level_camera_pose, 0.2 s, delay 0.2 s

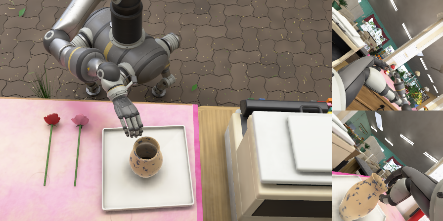R -29 1078 581, 22 80 -56, 43 -59 -68, 29, tips 12 18 104, 18 60 105, 4 61 105, -10 59 102, -23 62 91. L 227 960 1149, -93 -17 -33, -34 3 94, 81, tips 13 10 103, 18 -89 104, 3 -89 105, -11 -90 102, -24 -88 86. Camera 1554, 5 85 52, 100 -6 0
R493769395522580444543441432029t500500500i500500500m500500500r500500500l500500500 L557740537407483467466503594081t500500500i500500500m500500500r500500500l500500500

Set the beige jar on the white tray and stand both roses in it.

R481768398508581441557448437030r500501500
